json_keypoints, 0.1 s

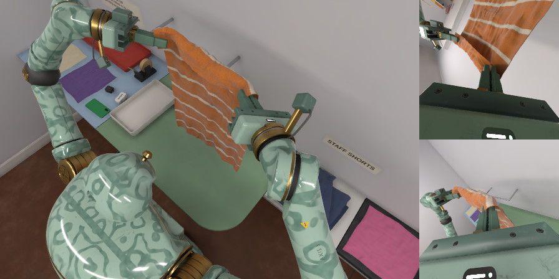R 391 -123 732, 57 79 -24, 71 -62 -33, 2. L 397 123 737, 53 -82 -22, 76 57 -32, 2. Base. Camera 88 -285 1129, 39 33 -86, 64 -76 -1
{"right": {"points": [322.2, -217.0, 760.6, 382.7, -115.9, 735.2, 398.4, -129.5, 728.0]}, "left": {"points": [334.0, 221.7, 763.3, 405.3, 129.3, 733.4, 388.7, 116.7, 740.6]}, "base": [0.0, 0.0, 0.000]}

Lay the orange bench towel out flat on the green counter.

{"right": {"points": [323.3, -217.2, 759.2, 384.6, -116.7, 733.7, 398.9, -129.1, 727.1]}, "left": {"points": [335.2, 221.5, 762.2, 405.8, 128.5, 732.6, 390.7, 117.1, 739.1]}}
